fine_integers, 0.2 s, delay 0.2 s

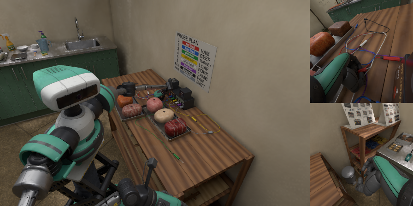R 539 -215 241, 18 56 -81, 94 -35 -3, 11, tips 17 28 106, 17 66 108, 6 44 74, -10 40 66, -21 39 60. L 287 764 -2, 6 29 -95, 100 -9 3, 0, tips 18 -35 105, 19 -57 108, 6 -43 72, -10 -40 65, -21 -39 58. Base. Camera 540 -562 905, -18 80 -57, 98 21 0
53922,-21501,24135,-22015,-15107,-6963,1142,1718,2829,10639,1739,6566,10771,638,4376,7405,-1020,3979,6623,-2120,3874,5982,28677,76414,-152,-21703,-19840,-3598,0,1764,-3547,10516,1919,-5707,10816,611,-4339,7230,-984,-4041,6471,-2108,-3894,5842,0,0,0

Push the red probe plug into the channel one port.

53964,-21498,24120,-22016,-15105,-6959,1165,1687,2841,10666,1788,6610,10785,636,4387,7426,-1026,3975,6609,-2126,3921,5945,28674,76093,1093,-21700,-19843,-3617,0,2065,-5865,8962,2348,-3490,9120,612,-4337,6830,-980,-4025,6065,-2006,-4007,5464,-2,6,1
